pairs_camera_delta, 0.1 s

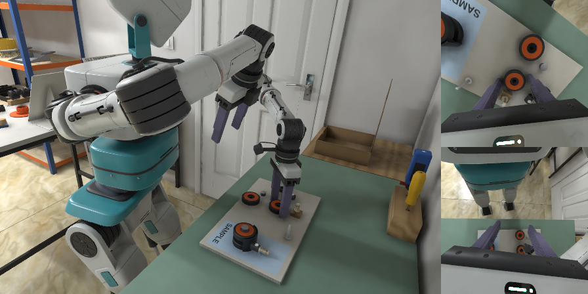R 17 -45 781, -23 67 71, 63 -45 63, 77. L 184 185 901, -4 90 43, -15 -43 89, 75. Base. Camera 1372, 4 -90 -43

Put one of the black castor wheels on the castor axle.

R: position x=+0 y=+0 z=+0 | L: position x=+0 y=+0 z=+0 rotation rx=-0.1 ry=+0.0 rz=-0.1 grip=-40 | base forward=+0 left=+0 turn_left=+0.0
